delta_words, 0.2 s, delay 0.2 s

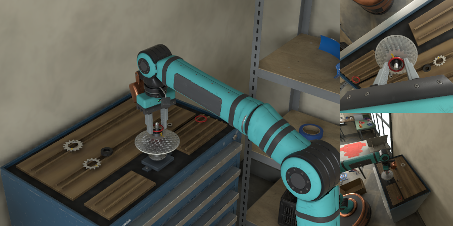R -47 941 1455, 0 100 0, -83 0 -56, 40. Camera 1073, 0 52 85, 100 1 0

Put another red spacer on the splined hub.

R right 1 down 5 ccw 1 close 39
